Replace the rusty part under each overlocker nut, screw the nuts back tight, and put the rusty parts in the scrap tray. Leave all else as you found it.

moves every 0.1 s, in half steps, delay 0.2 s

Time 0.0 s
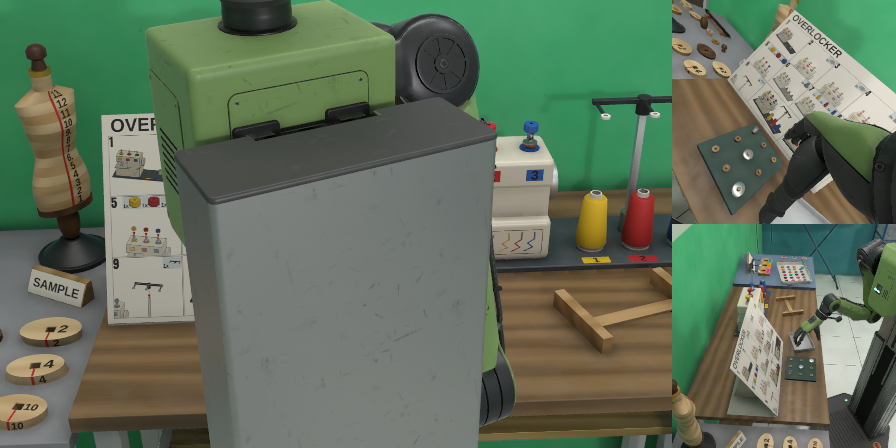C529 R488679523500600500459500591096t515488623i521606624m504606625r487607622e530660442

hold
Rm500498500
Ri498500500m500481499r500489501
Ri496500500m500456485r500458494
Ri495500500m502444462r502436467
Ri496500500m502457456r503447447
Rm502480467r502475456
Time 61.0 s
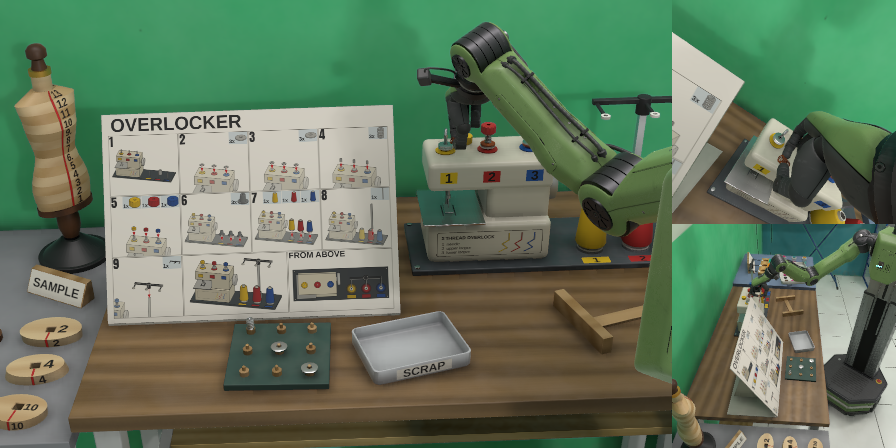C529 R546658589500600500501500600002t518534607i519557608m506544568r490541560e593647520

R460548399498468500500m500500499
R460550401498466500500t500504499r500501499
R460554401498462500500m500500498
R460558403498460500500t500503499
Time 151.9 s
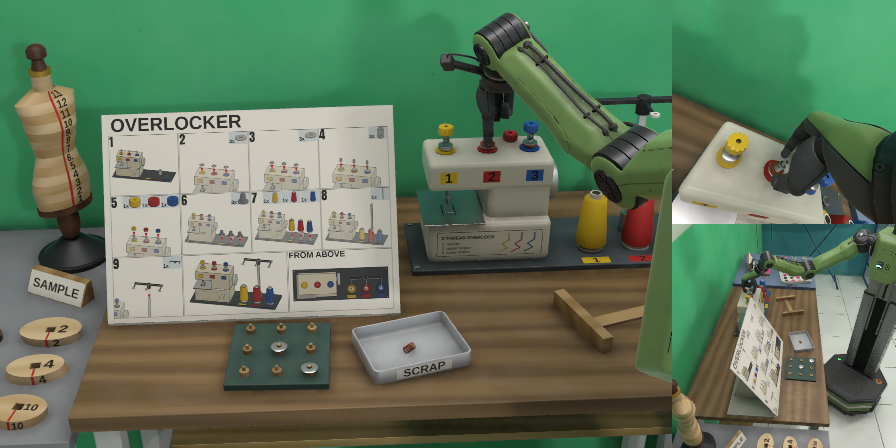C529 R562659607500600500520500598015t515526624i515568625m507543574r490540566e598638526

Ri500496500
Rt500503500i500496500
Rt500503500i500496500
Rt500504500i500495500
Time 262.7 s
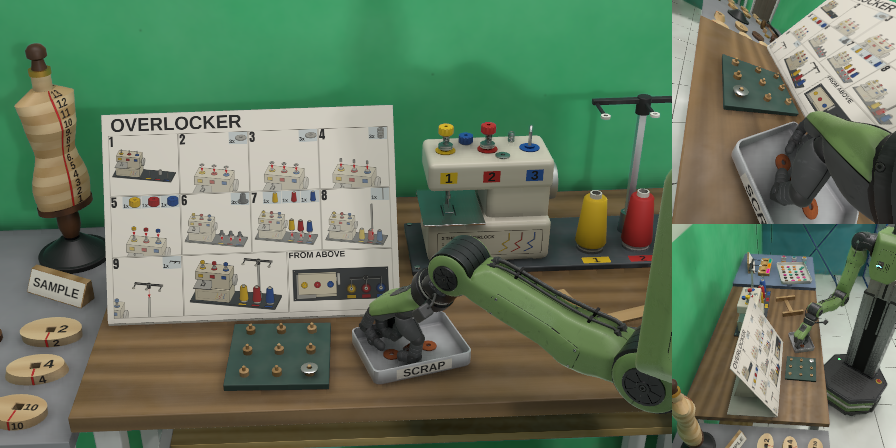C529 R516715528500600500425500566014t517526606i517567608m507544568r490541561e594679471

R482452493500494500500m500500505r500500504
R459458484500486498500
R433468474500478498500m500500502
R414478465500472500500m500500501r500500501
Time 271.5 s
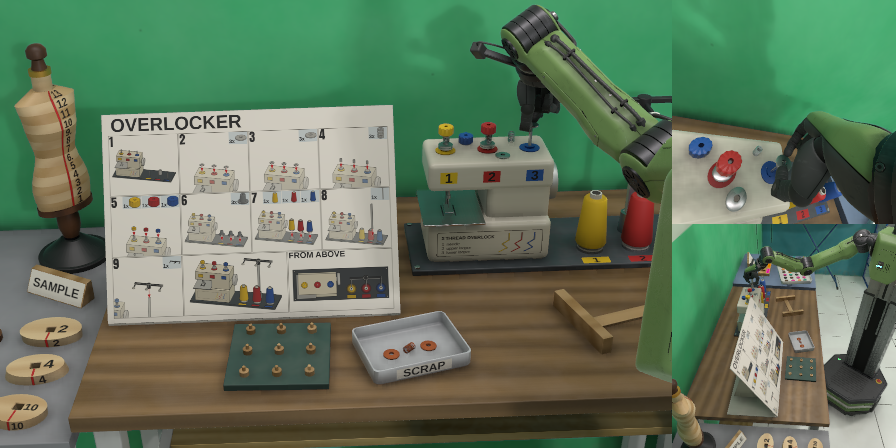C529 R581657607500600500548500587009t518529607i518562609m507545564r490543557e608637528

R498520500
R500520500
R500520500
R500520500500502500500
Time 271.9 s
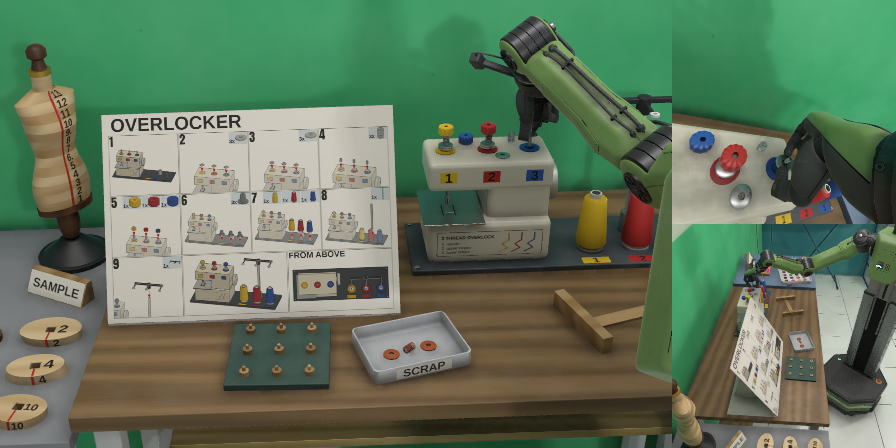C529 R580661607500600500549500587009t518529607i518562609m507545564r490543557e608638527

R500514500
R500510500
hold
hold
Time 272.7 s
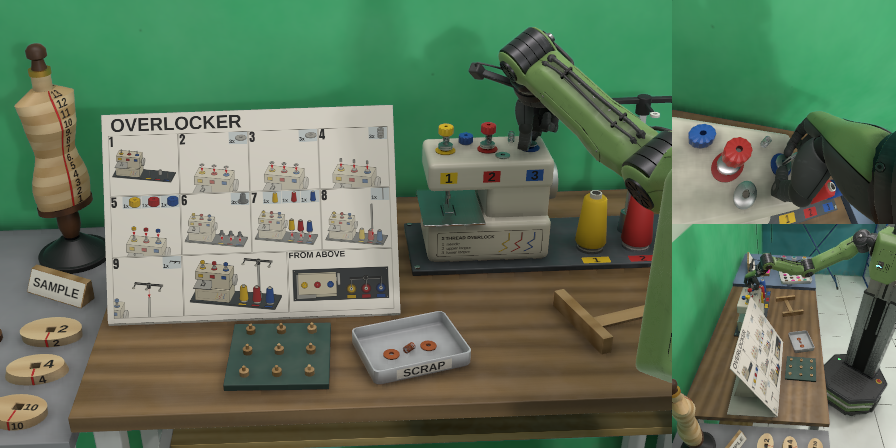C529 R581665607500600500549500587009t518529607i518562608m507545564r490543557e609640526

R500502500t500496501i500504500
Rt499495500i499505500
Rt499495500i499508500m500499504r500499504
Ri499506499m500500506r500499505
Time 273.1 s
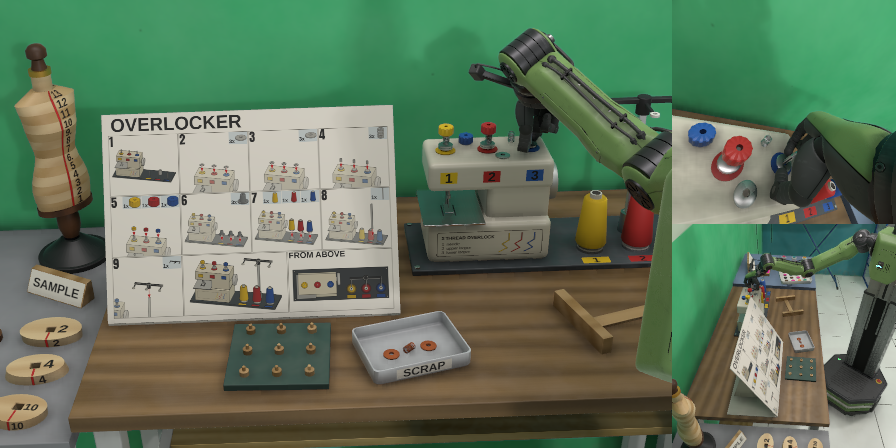C529 R581666606500600500549500587014t518526607i518565608m507545564r490543557e609640526

Rt500498499m500500506r500499505
Rm500500506r500499505
Rr500499504
Rm499499503r500499503
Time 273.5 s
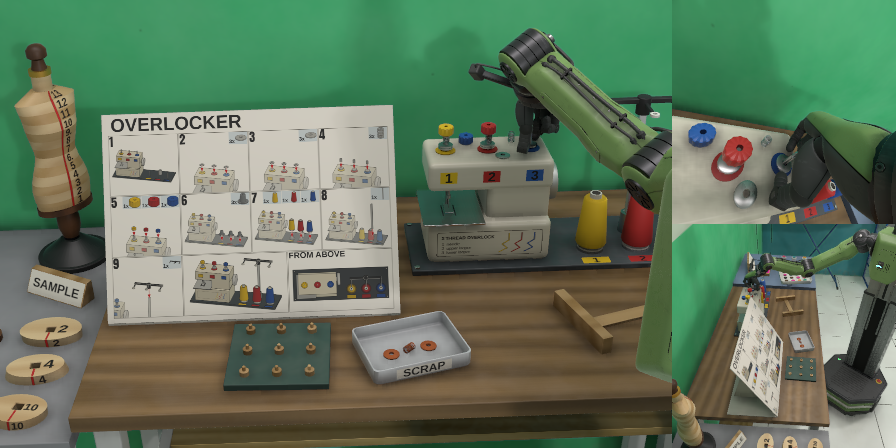C529 R581666606500600500549500587021t517522607i517572608m507544570r490541562e609640526

Ri500499500
hold
R500498500
R500488500
R498478498
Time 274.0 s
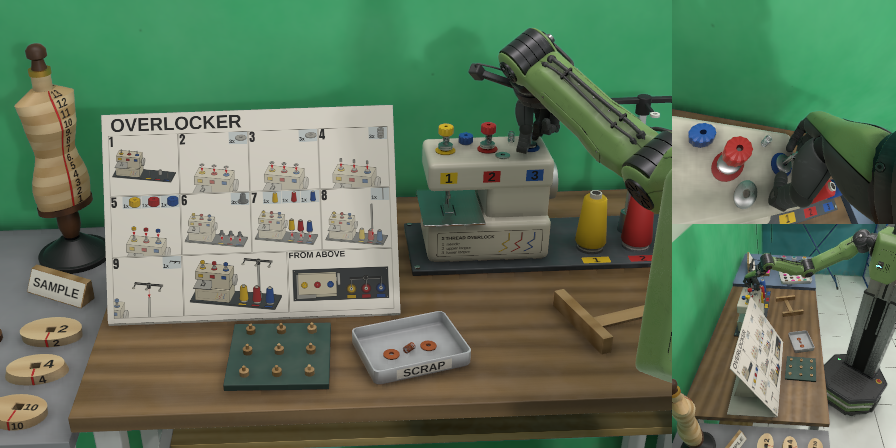C529 R581666606500600500549500587020t517522606i517571607m506543574r490540566e609640526

R494470496502498500500
R490470493500496500500
R484474491500494500500
R479478487500490500500
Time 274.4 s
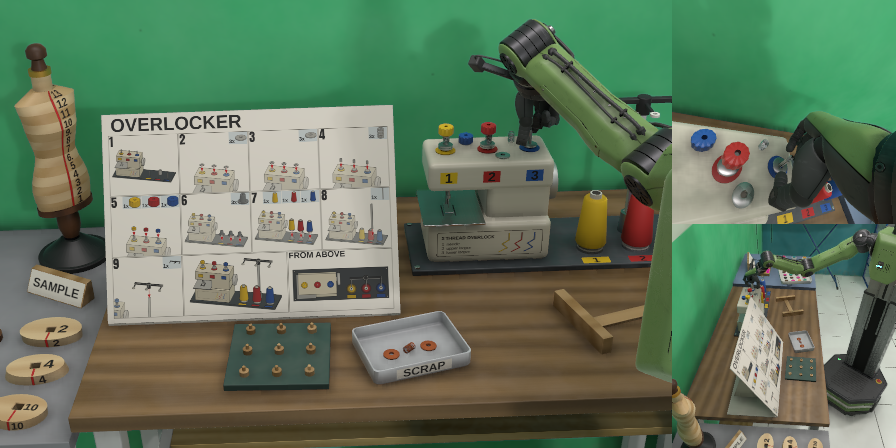C529 R580661606500600500549500587020t517522606i517571607m506543574r490540566e608639527

R471486482500488500500
R465492480500486500500
R463500478500486500500
R465508480500488500500
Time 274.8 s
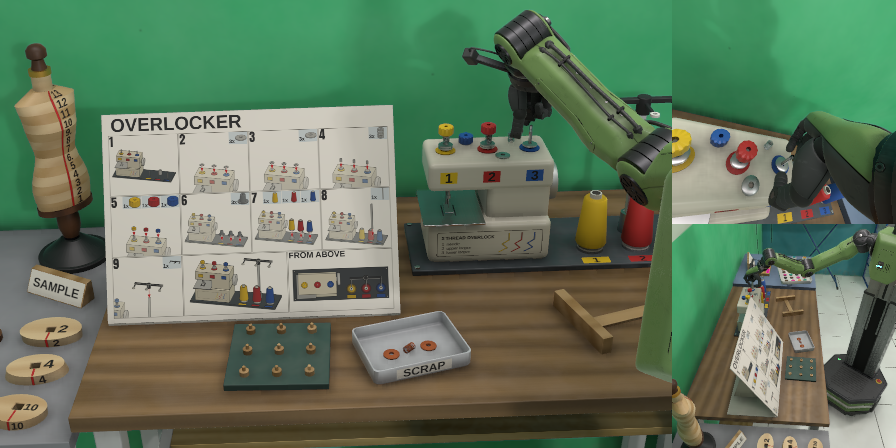C529 R575657603500600500542500591020t517522606i517571607m506543574r490540566e607639527

R473516484500490500500
R479520489500492500500
R486516493
R494512498
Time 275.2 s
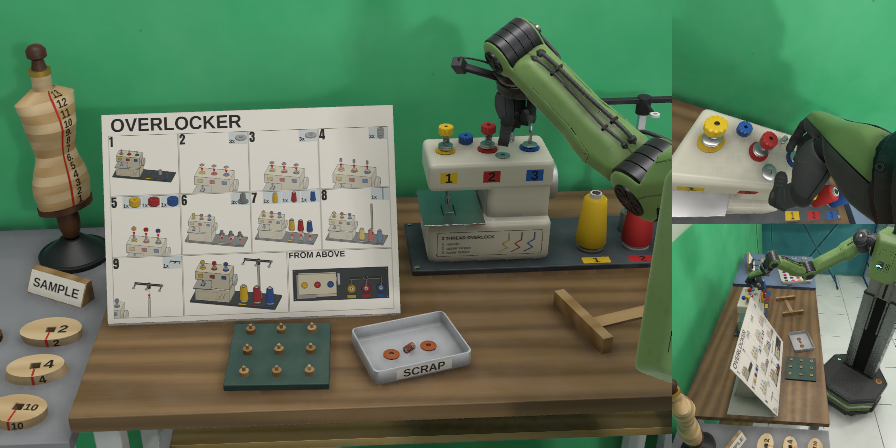C529 R569659599500600500535500594020t517522606i517571607m506543574r490540566e605642525

hold
hold
hold
R498500498
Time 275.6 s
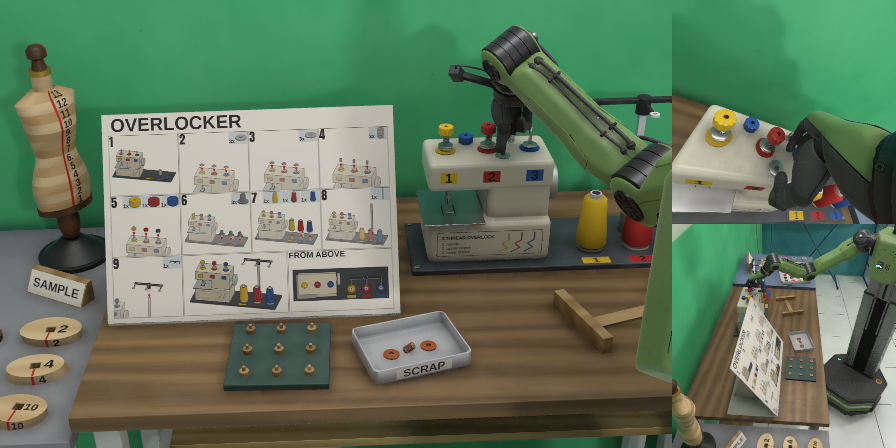C529 R568661599500600500534500594020t517522606i517571607m506543574r490540566e605643524

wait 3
R500508500
R500516500
R500522500
R500522500
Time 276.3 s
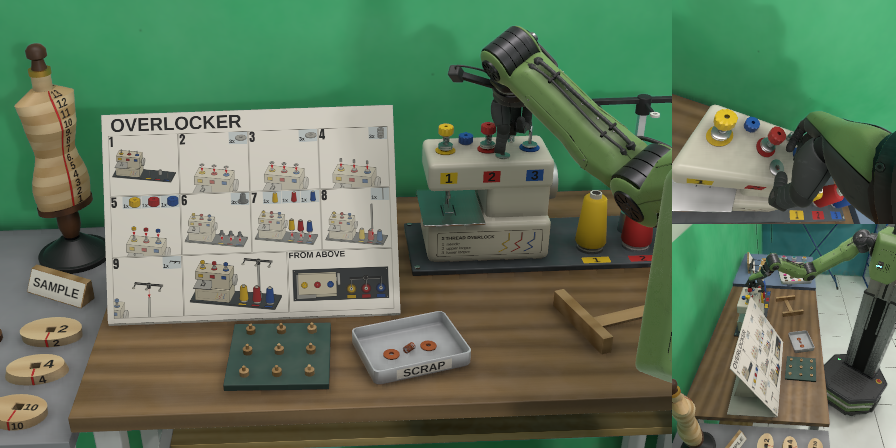C529 R568662599500600500534500594020t517522606i517571607m506543574r490540566e605644524

R500518500
R500512500
hold
hold
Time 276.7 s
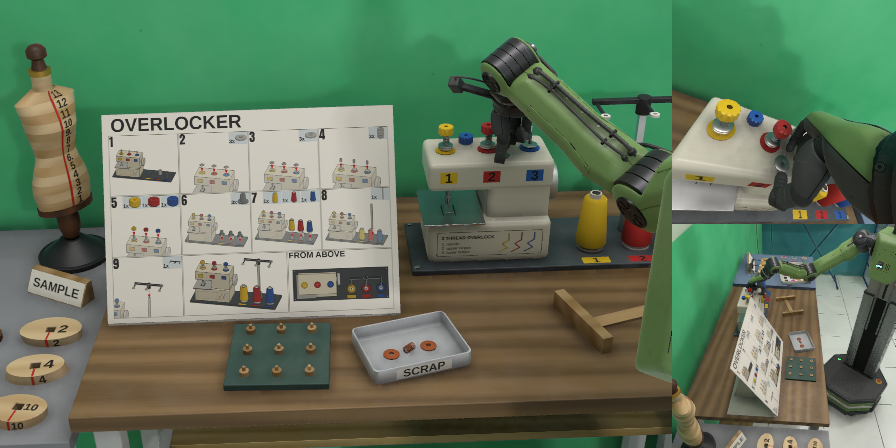C529 R568666599500600500534500594020t517522606i517571607m506543574r490540566e605645523

hold
Rt500505500i500495500
hold
hold
Ri500495500
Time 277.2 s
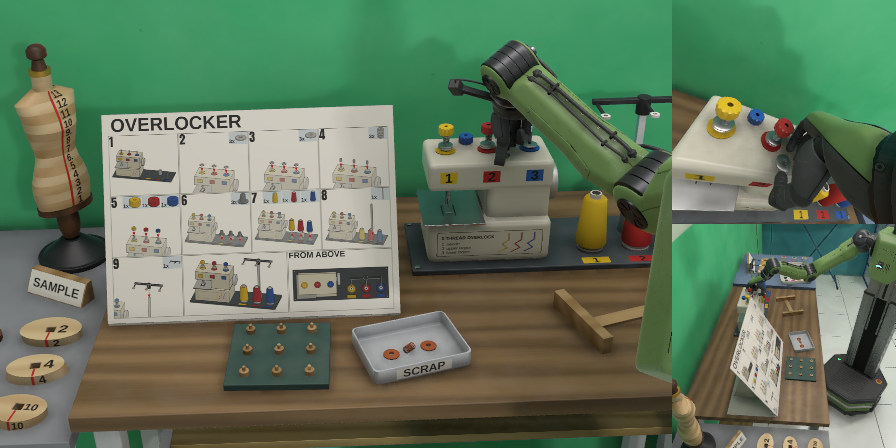C529 R568667599500600500534500594019t517523606i517570607m506543574r490540566e605645523

Rt500502500
Ri500495500
Rt500503500i500495500
Rt501503500i501495500
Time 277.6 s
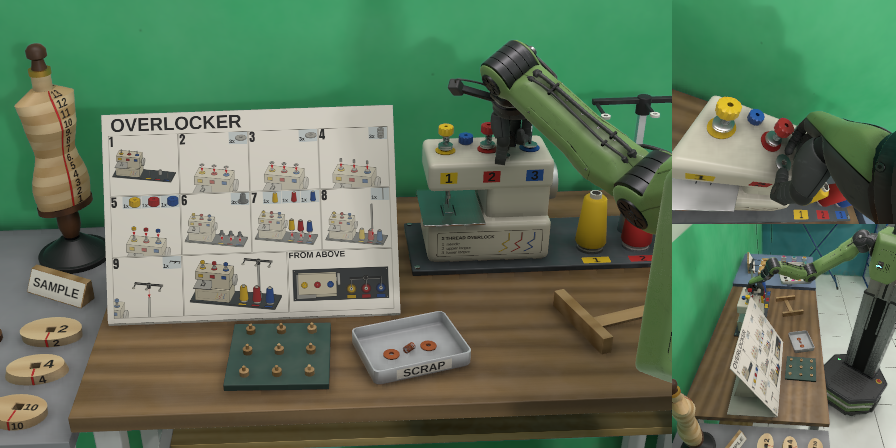C529 R568667599500600500534500594012t517527606i518565608m506543574r490540566e605645523

Rt500499500i500499500
Rt500502499i500497498m500500499r500500499
Rt500503498i501496497m501500497r500500497
Rt500505498
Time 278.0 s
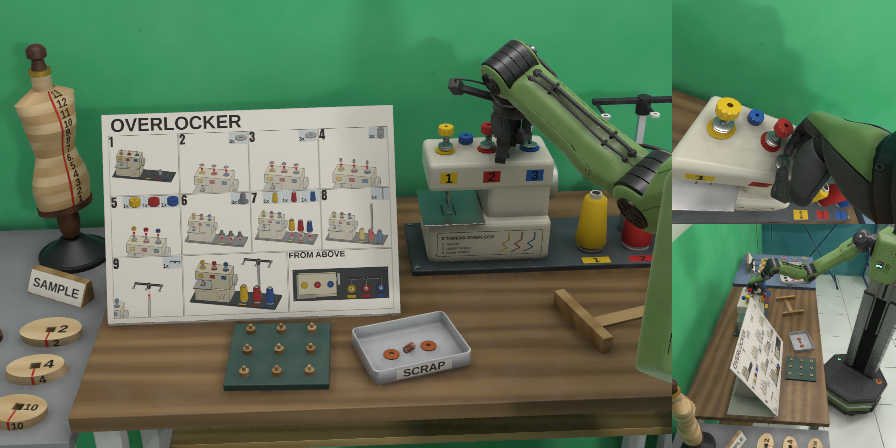C529 R568667599500600500534500594009t518528607i518562609m506543574r490540566e605645523

Ri501495498m500500497r500500497
Rm500500497r500500497
Rm500500497
Rm500500497r500500497
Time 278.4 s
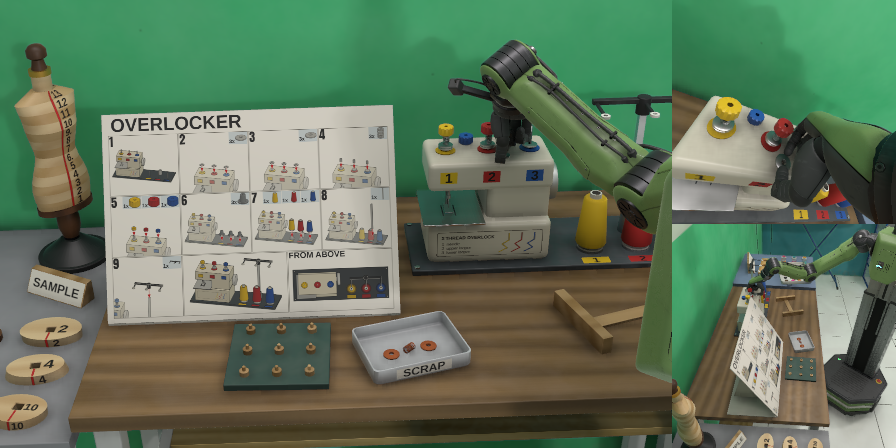C529 R568667599500600500534500594009t518529607i518563608m507543571r490540563e605645523

hold
R500496500m500500497r500501498
R500486500
R504470502500502500500
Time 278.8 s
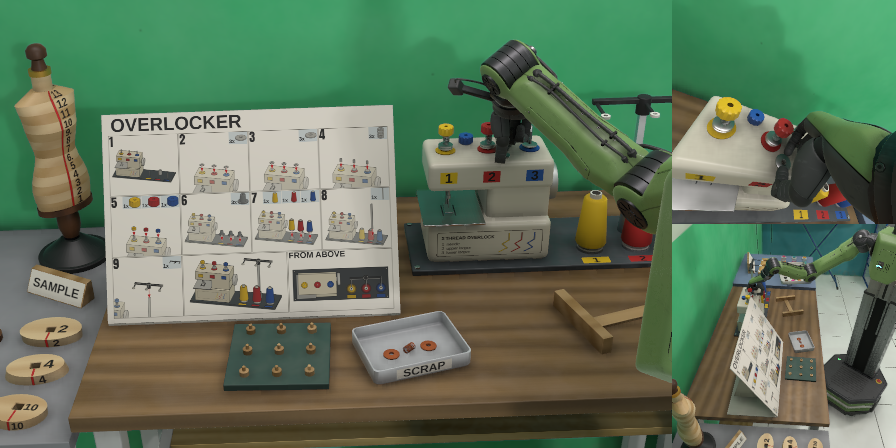C529 R568667599500600500534500594009t518529607i518563608m506543567r490540559e605645523

R514452509500506500500m500501499r500501499
R529444518500510500500
R547448527500516500500
R552462529500518500500
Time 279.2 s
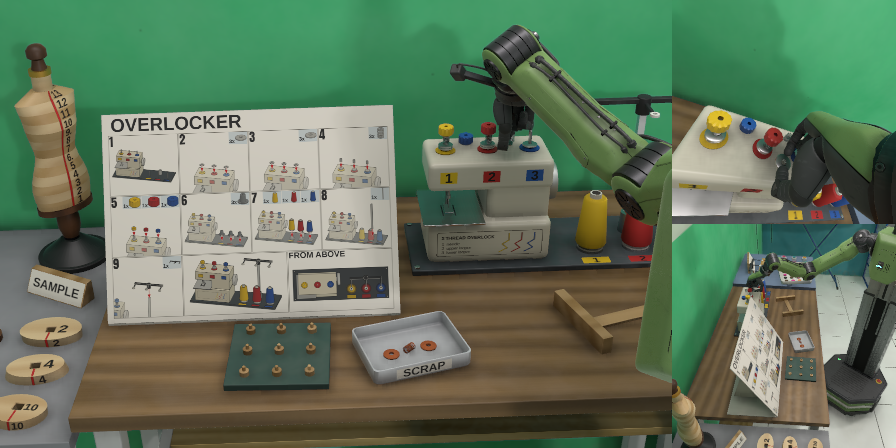C529 R570660600500600500536500593009t518529607i518563608m506544565r490542558e605643524

R547480527500516500500
R533498518500510500500
R518504509500506500500
R506506500
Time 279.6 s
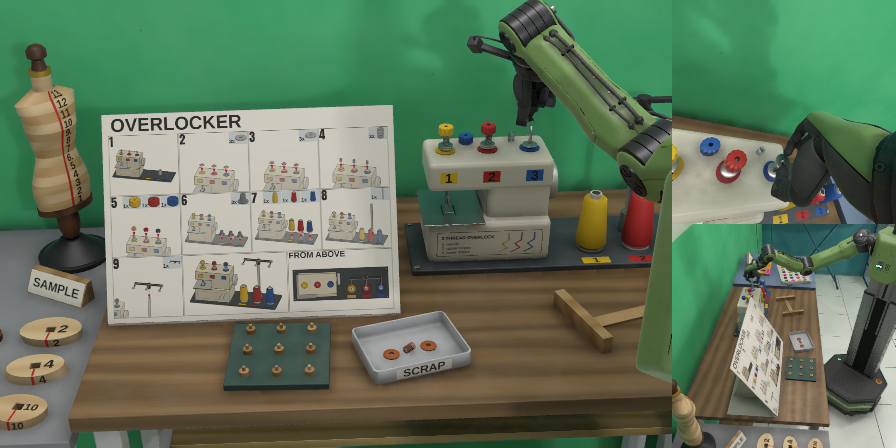C529 R579653606500600500546500589009t518529607i518563608m506544564r490542558e607636528

hold
hold
R500498500500500500500
hold
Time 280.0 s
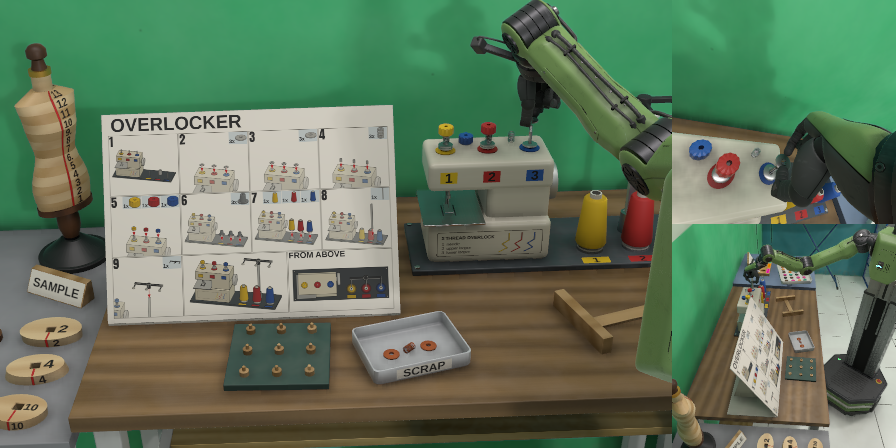C529 R581654606500600500548500588009t518529607i518563608m506544564r490542558e608636528

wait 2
R500508498
R500514498500502500500
R500520498
R500522498500502500500
R500526498
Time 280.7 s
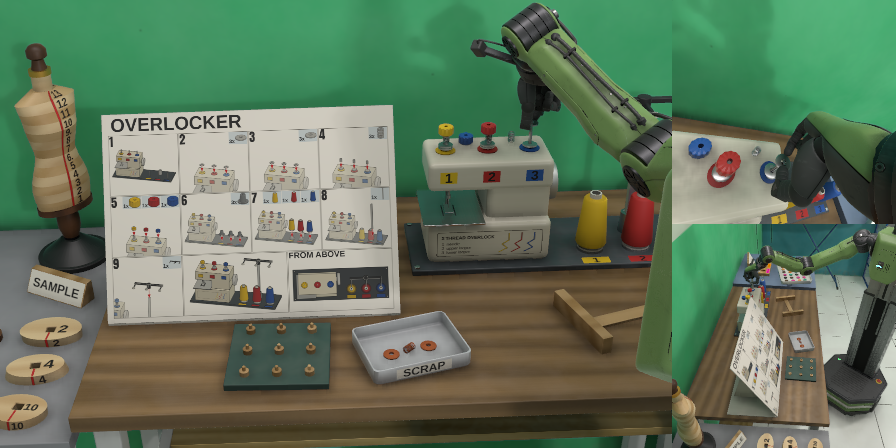C529 R581656606500600500549500587009t518529607i518563608m506544564r490542558e608637528

R500524500
R500522500
R500520500
R500518500
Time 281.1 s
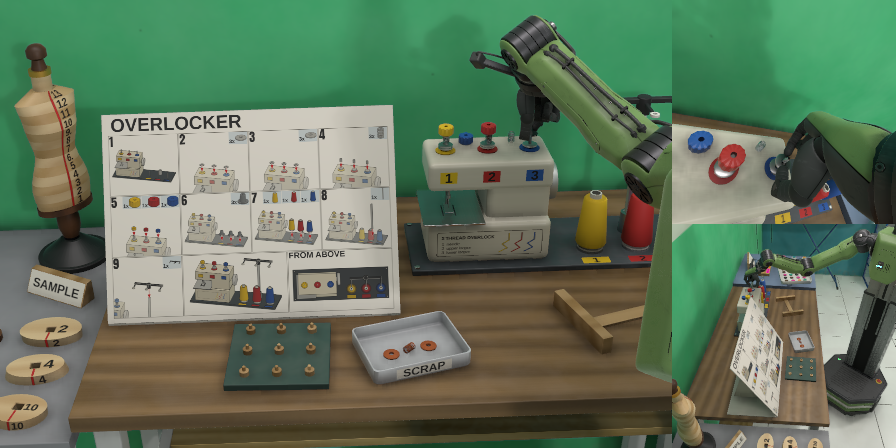C529 R581661606500600500549500587009t518530607i518563609m506544564r490542558e609638527

R500512500500502500500
hold
hold
hold
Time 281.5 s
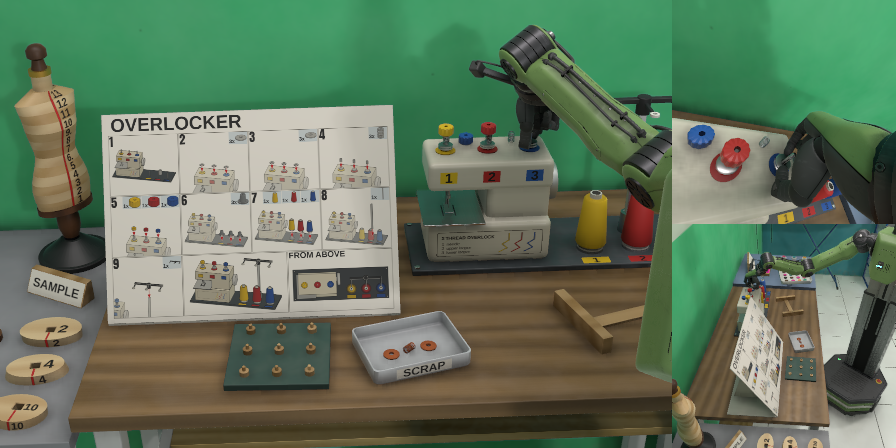C529 R581664606500600500550500587009t518530607i518563608m506544564r490542558e609640526

hold
hold
R500500500t500501499i501497499
Rt500501500i500499500
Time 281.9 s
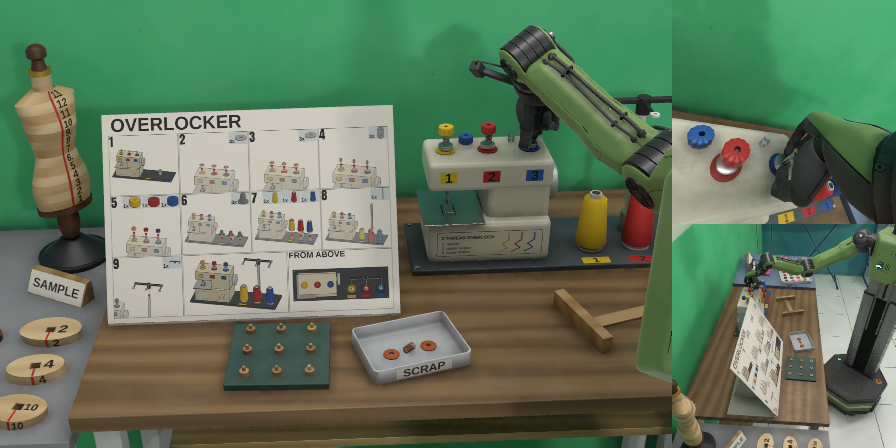C529 R581664606500600500550500587009t518530607i518563608m506544564r490542558e609640526

R500502500t500498500i500502500
Rt499497500i499503500
Rt499495501i499505500
Rt499492501i499509500m500499503r500499503
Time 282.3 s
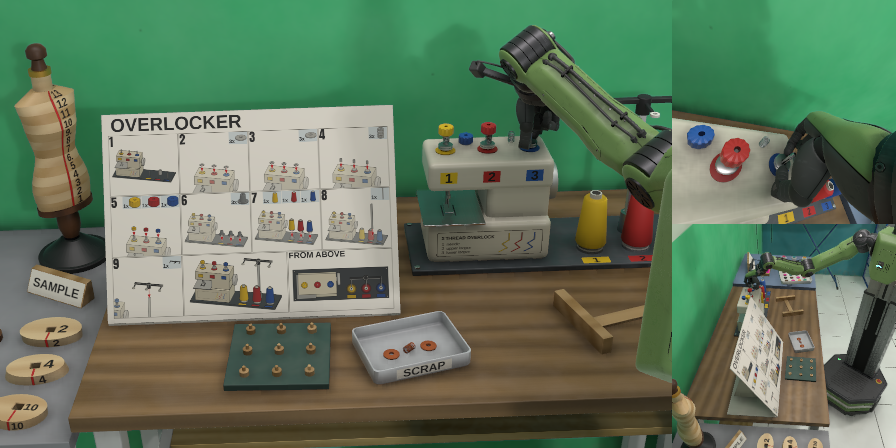C529 R581665606500600500550500587010t518529607i518564609m506544564r490542558e609640526

Rt499494500i499507499m500500506r500499505
Rt500497499m500500506r500499506
Rm500500506r500499505
Rm500500504
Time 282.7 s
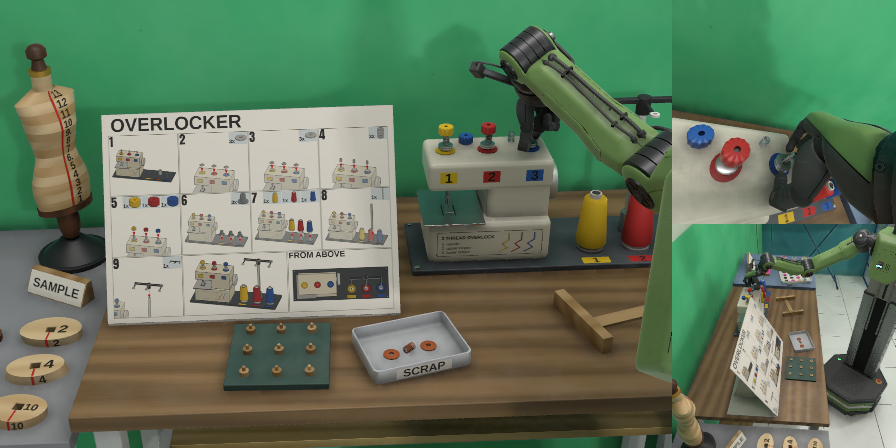C529 R581665606500600500550500587022t516521607i517572608m506544568r490541561e609640526

Rm500500503r500500502
Rm500500502
Rr500500501
hold
R498494498
R500484498
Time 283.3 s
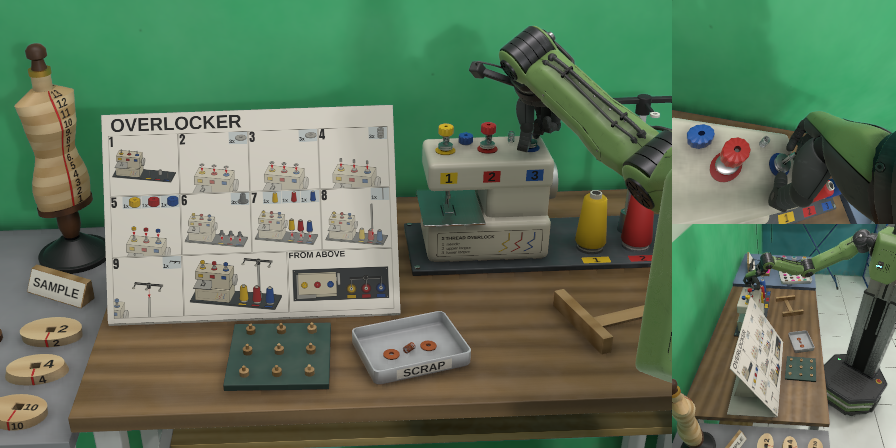C529 R581665606500600500550500587022t517521606i516573608m506543574r490541566e609640526

R500472500
R500462500500498500500
R500466500
R500476500
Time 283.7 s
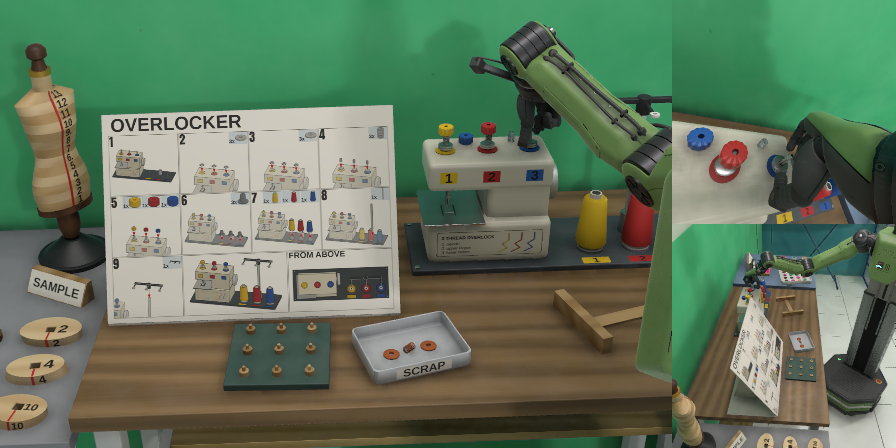C529 R581662606500600500550500587022t517521606i516573608m506543574r490540566e609639527

hold
R498496498
hold
R500500500
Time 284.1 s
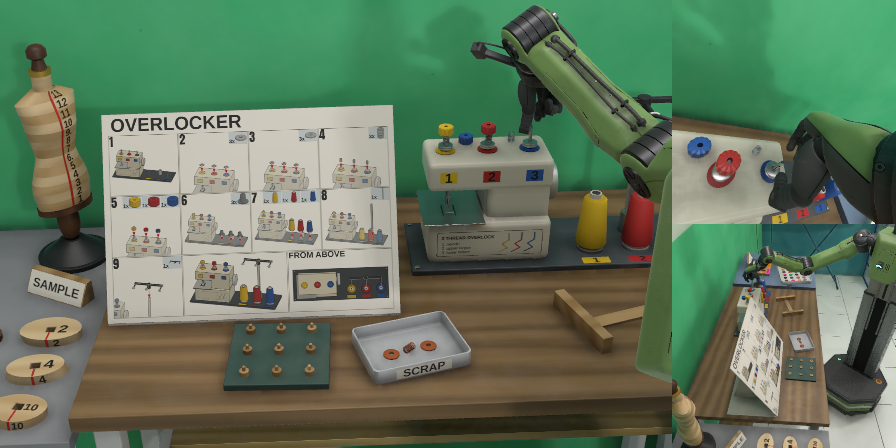C529 R581657606500600500549500587022t517521606i516573608m506543574r490540566e608637528

hold
R500500500t500499501i500501502
Rt501495508i499507510
Rt501484516i498520516
Rt501473516i499526514
Rt498472509i500521507
Rt499483502i501513500
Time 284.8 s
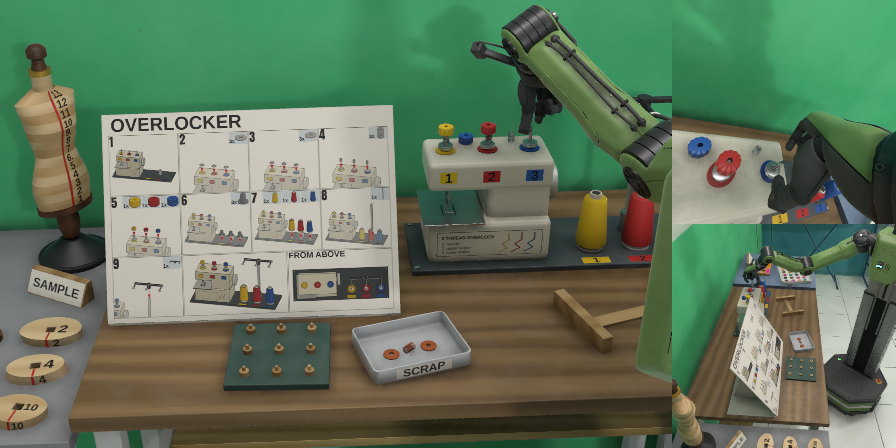C529 R581657606500600500549500587032t518516615i515581618m506543574r490540566e608637528

Rt498492499
hold
hold
R491496510500492500500t499509501i500491501
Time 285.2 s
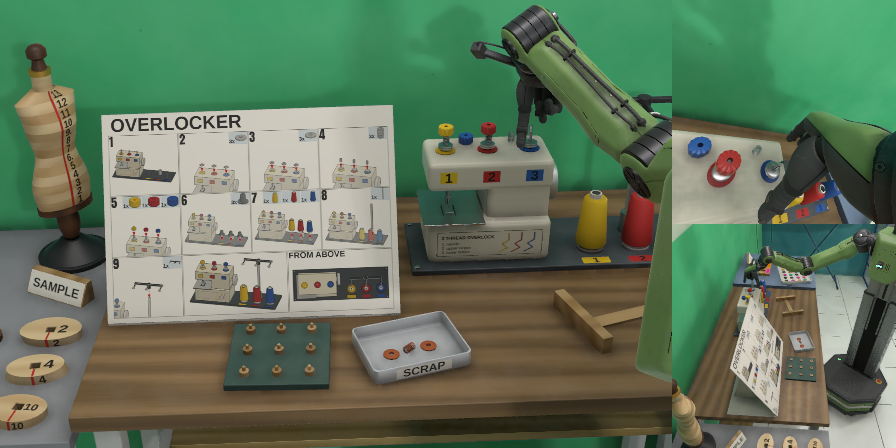C529 R581657606500600500549500587069t516489624i515604624m506543574r490540566e608637528

R481494521500484500500t499516501i499488501
R468494534500474500500i500488501
R462498540502472500500t500512500i500488500
R470502530502478500500t500512500i500488500
